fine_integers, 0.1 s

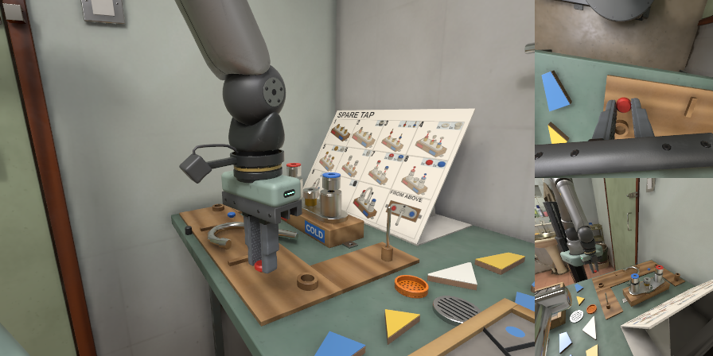R 386 -114 79, 0 0 -100, 24 97 0, 19. Base. Camera 76 -345 285, 80 56 -23, 56 -82 -4
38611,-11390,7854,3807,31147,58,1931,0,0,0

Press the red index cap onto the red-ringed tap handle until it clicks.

42647,-9651,10354,3812,31165,58,1009,-11,-15,-1
